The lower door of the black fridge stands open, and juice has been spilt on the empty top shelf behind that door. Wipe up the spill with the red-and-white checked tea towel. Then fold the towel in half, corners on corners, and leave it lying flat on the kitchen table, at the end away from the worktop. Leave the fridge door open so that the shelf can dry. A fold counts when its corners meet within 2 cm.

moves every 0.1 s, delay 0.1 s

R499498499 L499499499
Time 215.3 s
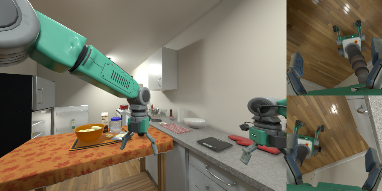C498 R614561337500600500596500472116e628507253 L497551345500600500596500472116e448473279 E516499

E495510
E483536
E467568
E455594
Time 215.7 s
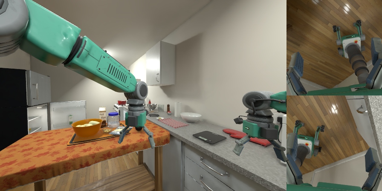C503 R609559341500600500597500476116e627505258 L492550345500600500597500476116e446471277 E514504

E450603
E456592
E470562
hold
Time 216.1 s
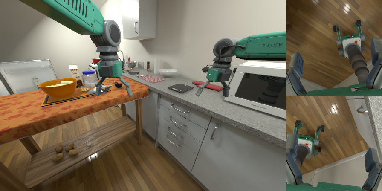C527 R584550362500600500600500496116e618496283 L469540341500600500600500496116e437462265 E502527

hold
hold
hold
hold
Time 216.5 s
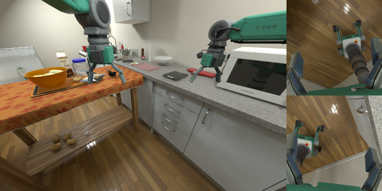C531 R580548365500600500600500500116e616495288 L465539341500600500600500500116e436460264 E500531

hold
hold
B503500500
B508502499
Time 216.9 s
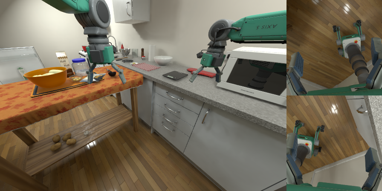C531 R580548365500600500600500500116e616495288 L465539341500600500600500500116e436460264 E500531

B514503497
B521504496
B528505496
L498499500 B534507494
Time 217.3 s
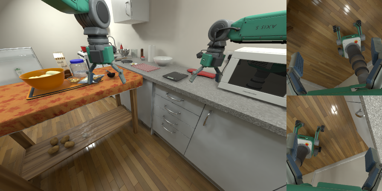C531 R579548365500600500600500500116e616495287 L465539341500600500600500500116e436461263 E500531

B539508493
B545508493
B550509492
B555510491
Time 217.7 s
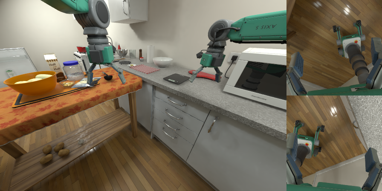C531 R579548365500600500600500500116e616495286 L465539341500600500600500500116e436461261 E500531

B559511490
B562512490
B564512489
B567512489
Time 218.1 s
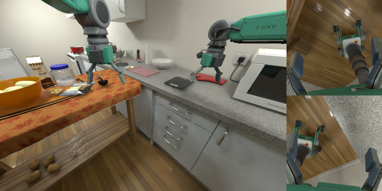C531 R579548365500600500600500500116e616495285 L465539341500600500600500500116e436460260 E500531

B569513489
B570513488
B570513488
R499498498 B570513488
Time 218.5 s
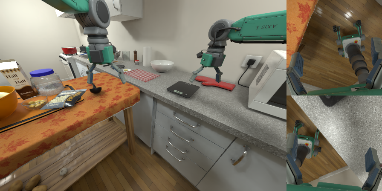C531 R580548365500600500600500500116e617494284 L465539341500600500600500500116e436460259 E500531

B569513489
B568512489
B566512489
B563512489
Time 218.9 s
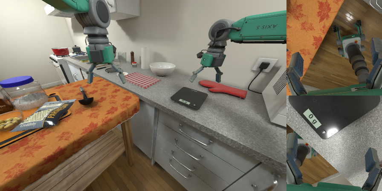C531 R580548365500600500600500500116e617494284 L465539341500600500600500500116e437460259 E500531

B560511490
B556510491
B551510492
B546509492
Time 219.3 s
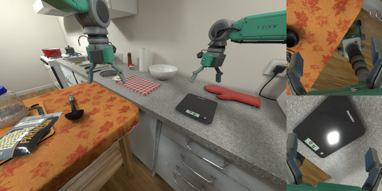C531 R580548365500600500600500500116e617494285 L465539341500600499600500500116e437460260 E500531

B541508493
B535506494
B529505495
B523504496
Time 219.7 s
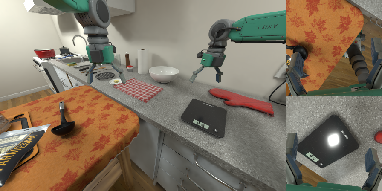C531 R580548365500600500600500500116e617494286 L465539340500600499600500500116e436460261 E500532

B516503497
B510502499
hold
hold
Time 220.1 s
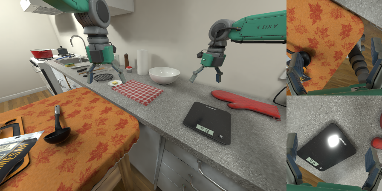C531 R580548365500600500600500500116e617494287 L465539340500600499600500500116e436460263 E500531

hold
hold
hold
hold
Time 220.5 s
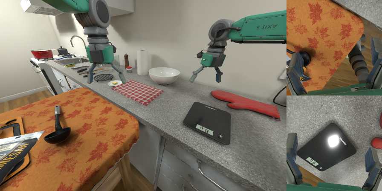C531 R580548365500600500600500500116e616494288 L465539341500600500600500500116e436460264 E500531

hold
R499498498500500500482 L499499498500499500482
L498500497500497500500
R499498499500500500465 L497502496500493500465
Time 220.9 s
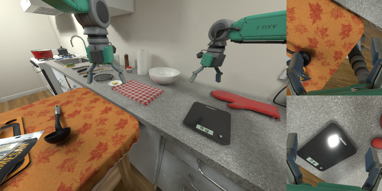C531 R580548365500600500600500500116e616495288 L465539340500600499600500501116e436460264 E500531

L496506493500486500500
R499498499500500500460 L495509490500481500460
R499499499500500500460 L494510487501476500474
R499498499500500500461 L493511486501472500474
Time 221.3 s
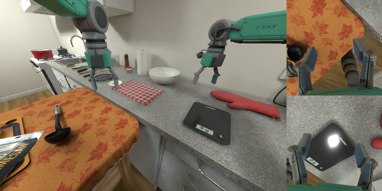C531 R580548365500600499600500500070e616495288 L464542338500600499597500524067e438460261 E500531

R499498498 L493512485500471500500
L493512486500471499500
L494511487500474500500e504499497
L494509489500479500500e500500499
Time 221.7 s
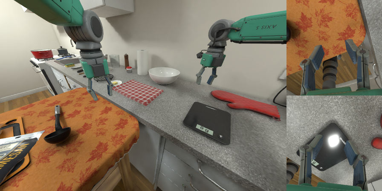C531 R580548365499600499600501500045e616495288 L461548332500600500577500564045e445458256 E500531

L495507492500485500500e503501500
L497504494500490500500
L498501497500495500500
hold
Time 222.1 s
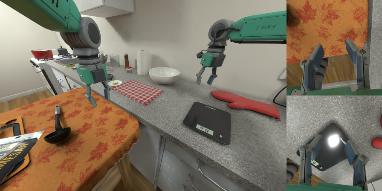C531 R580548365499600499600501500045e616495288 L460551329500600500562500578045e446458254 E500531

L499498499
hold
hold
hold
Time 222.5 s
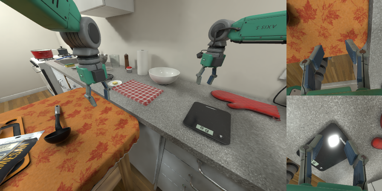C531 R580548365499600499600501500045e616495288 L460551329500600500562500578045e446458254 E500531

R498497498
R498496498 L498498498
hold
hold
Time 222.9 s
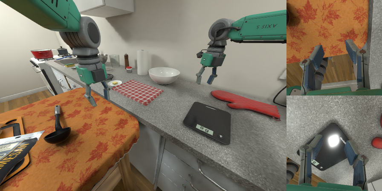C531 R579548365499600499600501500045e616494288 L459551329500600500562500578045e446458254 E500531

hold
hold
hold
R498499500502500500500
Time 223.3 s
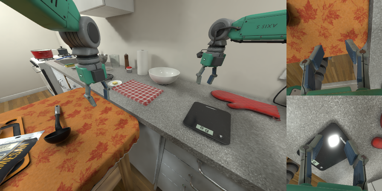C531 R579548365499600499600501500045e616494288 L459551329500600500562500578045e446458254 E500531

R496501502503500501500
R495502505504499502500
R494503508505499502500
R492503510507499503500
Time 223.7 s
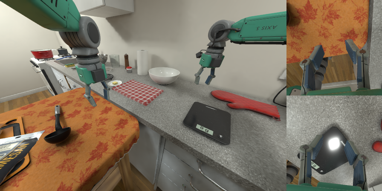C531 R578549367498600504600502501045e617495288 L459551329500600500562500578045e446458254 E500531

R490503512508499504500
R488504513510499505500
R486504515511499506500
R485503517513498507500
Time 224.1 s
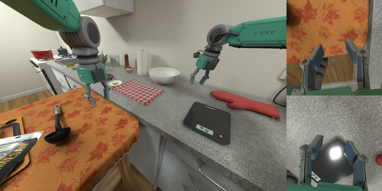C531 R574552373491598517600509503045e618497288 L459551329500600500562500578045e446458254 E500531

R482502518514498508500
R480499518515497509500
R478497518516497510500
R477494518517497511500
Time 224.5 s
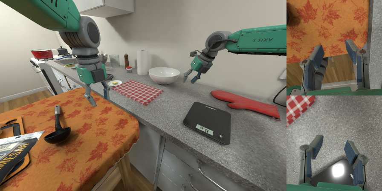C531 R566553382478591536598520510045e621500289 L459551329500600500562500578045e446458254 E500531

R474490517518496512500e506508500
R472487515519495514500e507509500
R471483512520495515500
R470478509520494516500
